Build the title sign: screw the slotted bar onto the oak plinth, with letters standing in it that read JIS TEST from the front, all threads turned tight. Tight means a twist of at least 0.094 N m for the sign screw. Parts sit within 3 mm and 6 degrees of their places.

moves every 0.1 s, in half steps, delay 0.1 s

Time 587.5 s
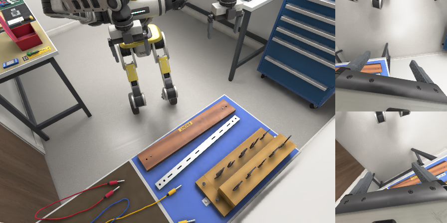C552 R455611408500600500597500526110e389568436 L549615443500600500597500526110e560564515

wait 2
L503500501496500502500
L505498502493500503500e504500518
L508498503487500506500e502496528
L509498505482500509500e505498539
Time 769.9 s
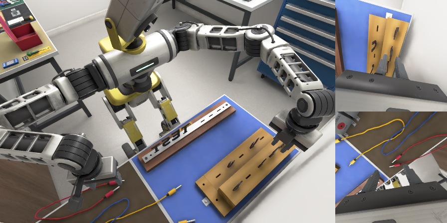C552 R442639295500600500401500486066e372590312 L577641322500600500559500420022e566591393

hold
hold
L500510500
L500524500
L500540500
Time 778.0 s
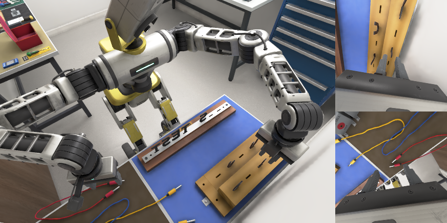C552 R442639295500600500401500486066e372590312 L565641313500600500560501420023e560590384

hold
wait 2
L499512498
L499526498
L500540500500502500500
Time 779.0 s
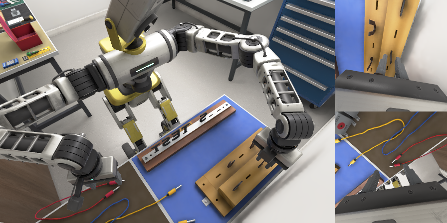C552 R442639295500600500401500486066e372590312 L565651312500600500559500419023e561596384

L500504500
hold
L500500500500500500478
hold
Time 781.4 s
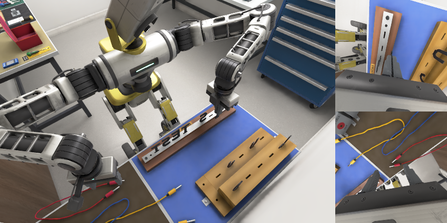C552 R442639295500600500401500486066e372590312 L535651368500600500558500418002e578590426

L489518519
L496512506
hold
hold
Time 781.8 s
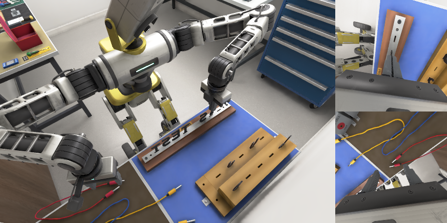C552 R442639295500600500401500486066e372590312 L533654372500600500558500418002e579591427

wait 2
L499502498
L499506498
L500508500499502498500
L500510500
L500510500
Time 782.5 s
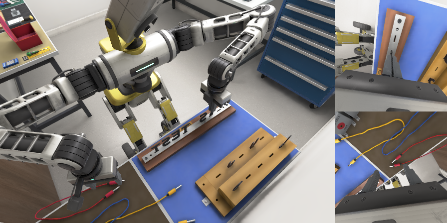C552 R442639295500600500401500486066e372590312 L532656372501600500557500418002e579592426

L500510500
L500510500
L500510500
L500510500
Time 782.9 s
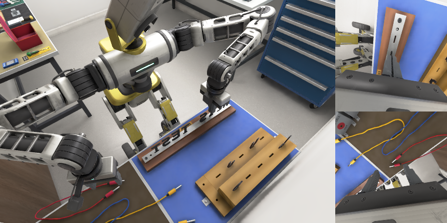C552 R442639295500600500401500486066e372590312 L532658372501600500557500418002e579593426

L500510500
L500508500
hold
hold
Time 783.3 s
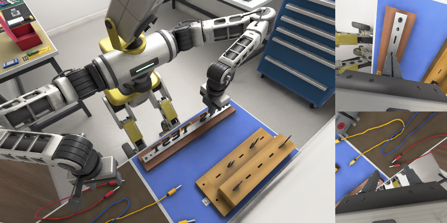C552 R442639295500600500401500486066e372590312 L532659372501600500557500418002e579593426

L500500500
hold
hold
hold
L500500500500500500520
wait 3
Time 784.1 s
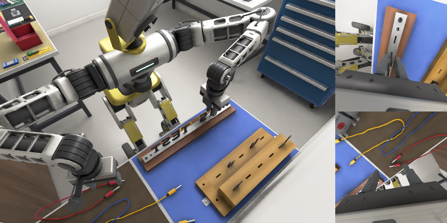C552 R442639295500600500401500486066e372590312 L532659372501600500557500418022e579593426

L500494500
L500480500
L501458497
L502434495
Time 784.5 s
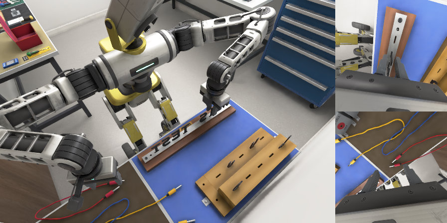C552 R442639295500600500401500486066e372590312 L532656372501600500557499418022e579592426

L502430477
L504458438501498502500
L507488406e482484424
L507502393500498500500e478490415
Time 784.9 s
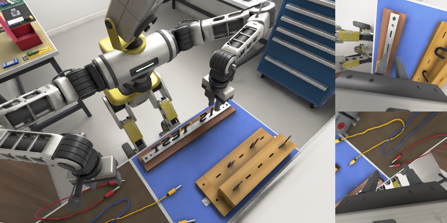C552 R442639295500600500401500486066e372590312 L533645366500600500558500418022e577588422

L505504389e472496413
L507506388e468502413
L508508390500498500500e463506418
L508508390e457508419
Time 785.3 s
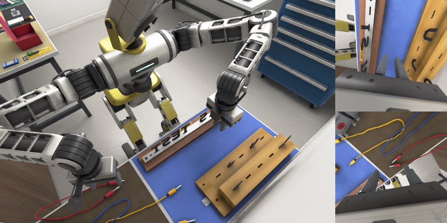C552 R442639295500600500401500486066e372590312 L535645339500600501558501419022e569587399

L512512395497498499500
L523518409
L528524434
L520526462
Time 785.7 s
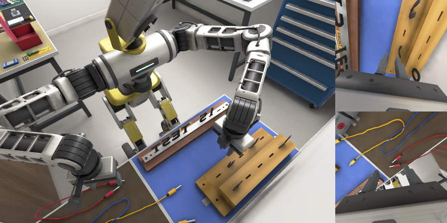C552 R442639295500600500401500486066e372590312 L538648319500600500559501420022e561591386

L512522483
L506512495499498498500
hold
hold
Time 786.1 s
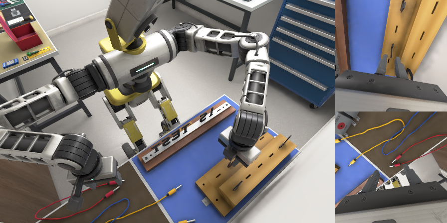C552 R442639295500600500401500486066e372590312 L540652315500600500560500420022e560593384

hold
hold
L500510500
L500524500
L501538502500502500500
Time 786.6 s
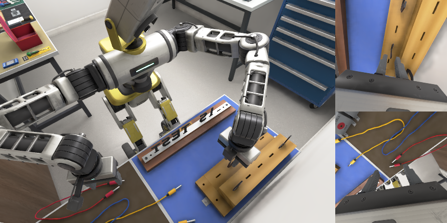C552 R442639295500600500401500486066e372590312 L540654315500600500560500420022e561594384

L503544501
L500538500e501514497
L500524500e499504498
R500500500 L500510500
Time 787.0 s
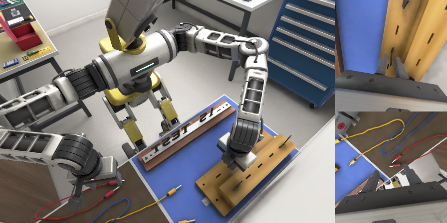C552 R442639295500600500401500486066e372590312 L540662316500600500559500420022e561597384

hold
hold
L500500500501500502478
hold
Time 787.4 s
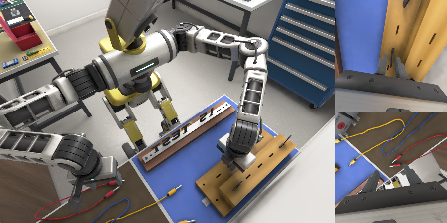C552 R442639295500600500401500486066e372590312 L540662316500600500559500420002e561597384

hold
hold
L498492501
L500476500
L500454509
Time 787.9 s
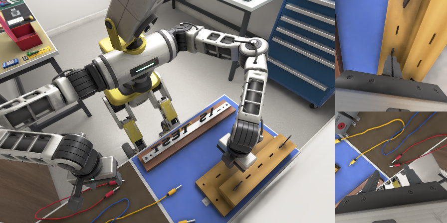C552 R442639295500600500401500486066e372590312 L540661316500600500559500419002e561596384

L501436526
L504444551
L506472583500502500500e544476570
L508496605e549484585
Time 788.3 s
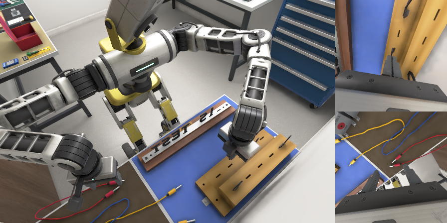C552 R442639295500600500401500486066e372590312 L541650324500600500559500419002e567590394

L508502611e545490591
L506504612
L506504612502502499500
L508504611
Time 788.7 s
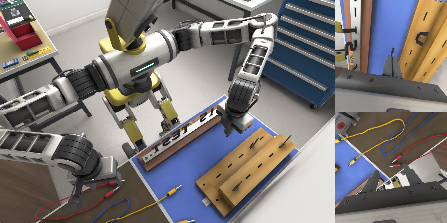C552 R442639295500600500401500486066e372590312 L542650344500600499559499419002e574589409

L507502609
L498504603
L485510589e506510574
L480514565e502504550
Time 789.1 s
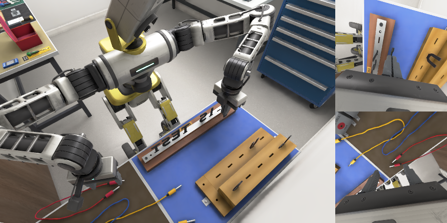C552 R442639295500600500401500486066e372590312 L542651370501600499558499418002e579593434

L484518536e502510523
L492514515e501506506
L496508506
hold
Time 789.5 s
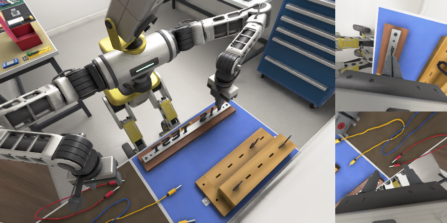C552 R442639295500600500401500486066e372590312 L540654377501600500558500418002e579594437

hold
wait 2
L502502499
L502504499500502500500
L502508499
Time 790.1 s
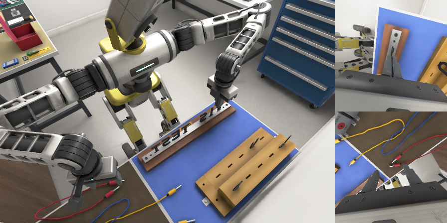C552 R442639295500600500401500486066e372590312 L540655377500600500558500418002e579594437

L502510499
L502510499
L500510500
L500510500498500501500
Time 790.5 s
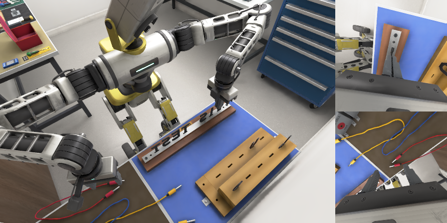C552 R442639295500600500401500486066e372590312 L540657377500600500557500418002e579595437

L500510500
L500510500
L500510500
L500508500
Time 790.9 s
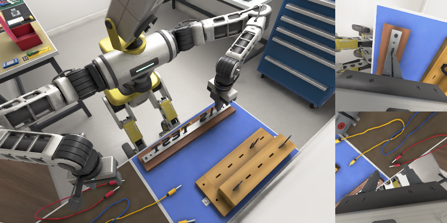C552 R442639295500600500401500486066e372590312 L540659377500600499557500418002e580596437

hold
hold
L500500500
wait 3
L500500500500500500520
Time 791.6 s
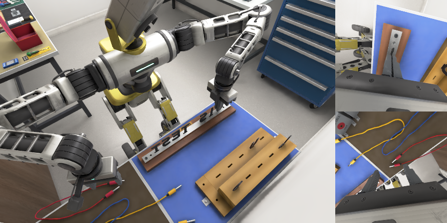C552 R442639295500600500401500486066e372590312 L540659377500600499557500418002e580596437

hold
hold
hold
L500496500
L500482500
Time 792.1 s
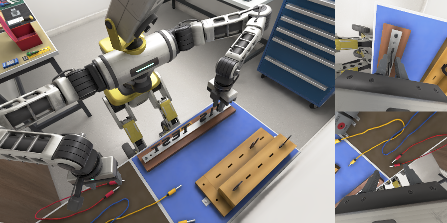C552 R442639295500600500401500486066e372590312 L540659377500600499557500418022e580596437

L502462499
L504434503
L512414507500500500540
L529410519500500500540
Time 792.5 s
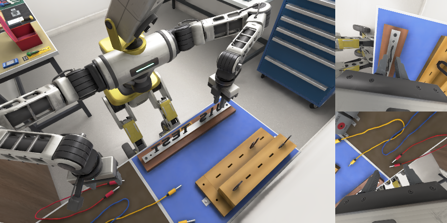C552 R442639295500600500401500486066e372590312 L540648377500600499557499418025e579592440

L542418529503500501526
L546428531
L540442528500500500500e492496539
L528460522
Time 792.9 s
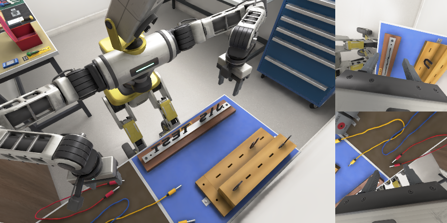C552 R442639295500600500401500486066e372590312 L548633383499600500557500418066e578592447

L517478512
hold
hold
L500500500
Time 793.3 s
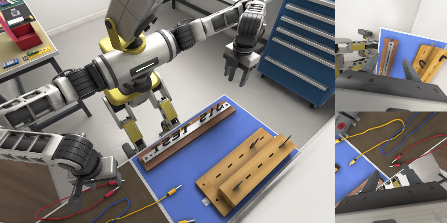C552 R442639295500600500401500486066e372590312 L552627386500600499557500418066e577591451

hold
hold
hold
hold
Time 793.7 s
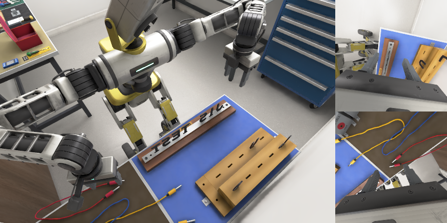C552 R442639295500600500401500486066e372590312 L552627386500600500557500418066e577591451

hold
hold
hold
hold
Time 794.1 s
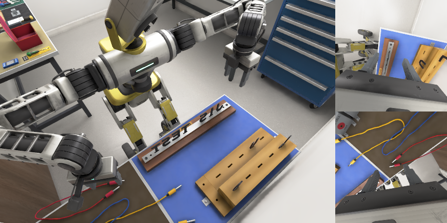C552 R442639295500600500401500486066e372590312 L552627386500600500557500418066e577591451

done
